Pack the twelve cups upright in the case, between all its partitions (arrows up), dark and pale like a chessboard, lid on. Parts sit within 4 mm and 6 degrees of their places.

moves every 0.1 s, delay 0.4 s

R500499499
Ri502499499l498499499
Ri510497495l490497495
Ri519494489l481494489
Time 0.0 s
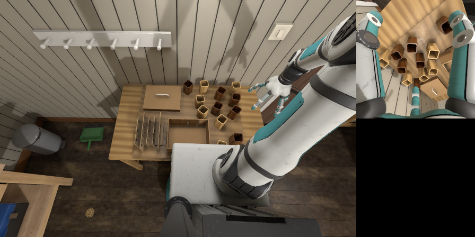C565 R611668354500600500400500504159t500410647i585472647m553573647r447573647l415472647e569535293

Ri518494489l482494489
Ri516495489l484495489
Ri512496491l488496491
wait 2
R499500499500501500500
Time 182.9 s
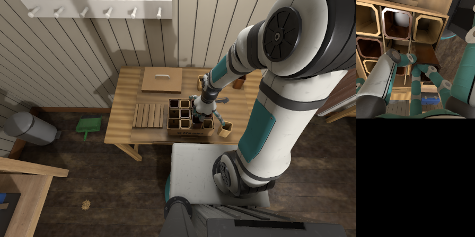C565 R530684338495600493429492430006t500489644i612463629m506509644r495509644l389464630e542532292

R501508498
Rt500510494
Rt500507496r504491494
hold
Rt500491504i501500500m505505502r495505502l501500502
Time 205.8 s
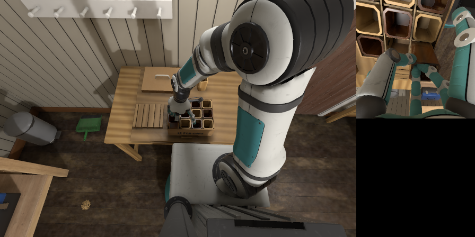C565 R499681338493600495430491429007t500489643i590471645m506510643r494510643l410471645e532533292

Ri509497494l492497495
Ri508498495r504492495
Ri507498495l494498496
Ri506498495l495499496
Ri505498496l495499496
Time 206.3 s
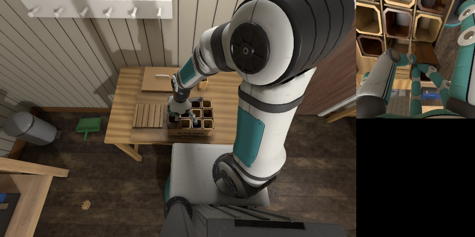C565 R499681338493600495430491429007t500489643i598468640m506510643r494510644l403468641e532533292

hold
hold
R500510499
R500522499
R501529499
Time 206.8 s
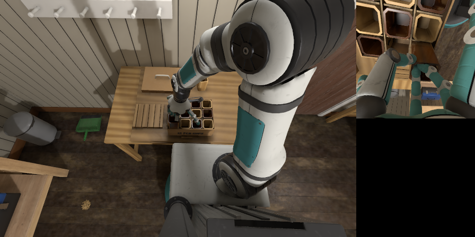C565 R499681338493600495430491429007t500489643i608465632m506510643r494510643l395466635e532533292

R501530499500500500500
R501525499
R501517499
R501507499
R501501499
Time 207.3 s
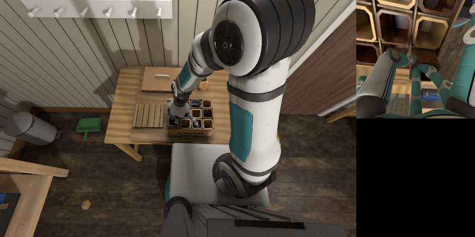C565 R499691338493600495430491429007t500489643i610464632m506510643r494510643l394466634e528537299

R501501499500500500500i502500498l496498496
hold
Rl497497497
Rt500507496i500500499m497495497r503494496l499499499
R500500498t500502499i499500501m500498499r500498499l501501501
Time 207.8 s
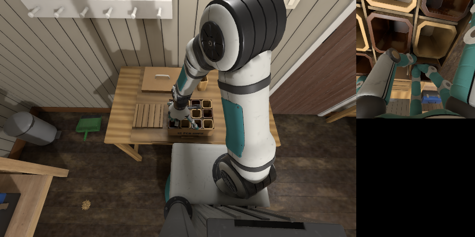C565 R499697338493600495430492429007t500489643i610464631m506510643r494510643l393466634e524542305

R500500497t500499500m501500500r499500500l502502502
R500501497m502500500r499500500
R499501496t500499500m502500500r498500500
Rt500499500m502501499r498500499
R499500496t500497500m502502499r497502499
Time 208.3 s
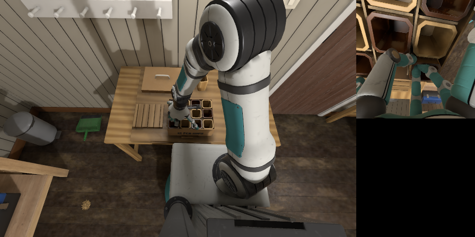C565 R499697338493600495430492429008t500489643i611464630m506511644r494511644l390464631e524542305

R499494496t500493502m505506501r495505501l499499499
R500485498t500490503i501500500m507507503r493507503l498499498
R504474504t500490503i501500499m505506503r496506503l498499499
R509468511t500495502r498503502l497499498
R516477526500499499500t500499501
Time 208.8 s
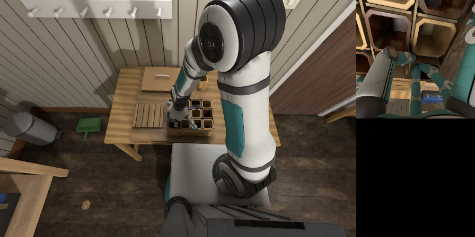C565 R498697337493600495430492429015t500485643i611464630m508513643r492513643l391465632e523541305

R523490540501498499500i503499497
R527499546501498499500i504499496
R528502547501498499500i504499496
R528504547501498498500i504499496r499500500
R528504546502498498500
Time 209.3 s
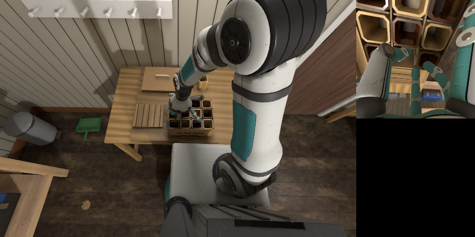C565 R503685346494600495431492428032t500476647i609465633m514519646r486519646l388464629e530536299

R528503546502498499500i504498496
R528503546502498499500
R528503546502498498500
R527503546
R527504546501498499500
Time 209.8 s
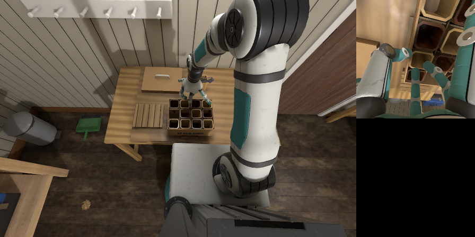C565 R518687372496600497433495426032t500476647i610465632m514519646r486519647l388463629e535543312

R528504546502498499500
R527503544502498499500
R524502541502498499500
R519502532
R513501521501499499500
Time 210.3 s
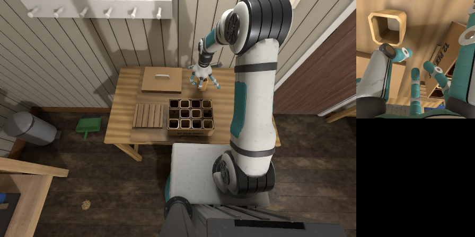C565 R533689399498600498436497423032t500476647i612463630m514519646r486519647l388463629e541554326

R507500509
hold
R501498499
hold
R501500500
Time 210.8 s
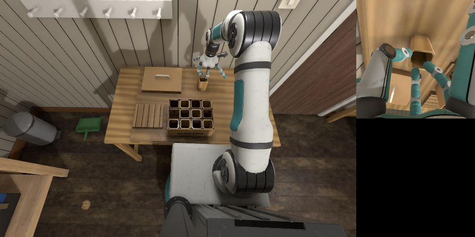C565 R543691416500600499438499421032t500476647i612463630m514519646r486519647l388463629e546566335

R500506500501501500500
R500511499
R500512498
R501510499
R501509499
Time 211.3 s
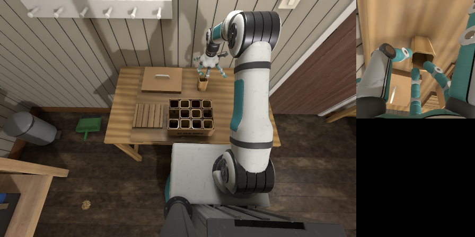C565 R544691417500600500438500421032t500476647i612463630m514519646r486519647l388463629e546567336

R501508499
R501505499
hold
hold
hold
